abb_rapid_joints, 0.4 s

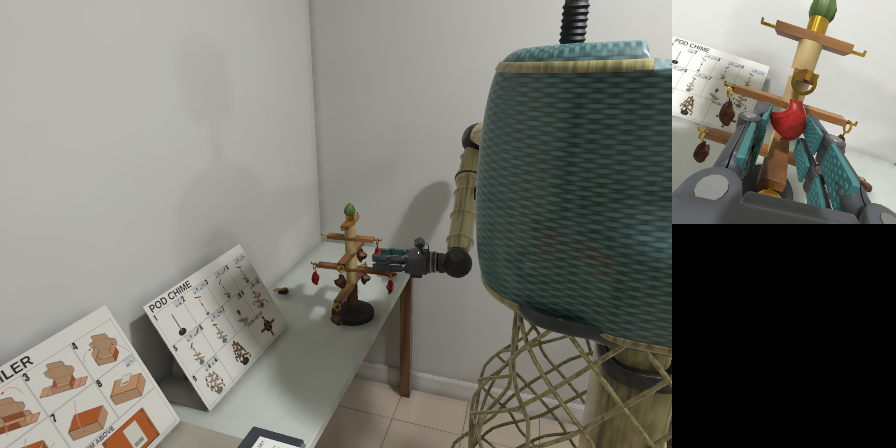R joints 68 63 42 131 -63 85 125, 517 -258 212, 99 16 -3, 16 -99 0, 38. Torso joints 813. Base. Camera 49 1016 803, 41 -85 -33, -91 -42 -4
MoveAbsJ [68.5,62.6,42.3,131.2,-63.4,85.3,124.8], vmax, fine, tool0;
g_MoveTo 38.2;
Set_torso [813.0];
Set_base [0.0,0.0,0.0];

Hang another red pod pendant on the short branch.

MoveAbsJ [68.6,62.7,42.1,131.2,-63.7,84.8,125.0], vmax, fine, tool0;
g_MoveTo 50.3;
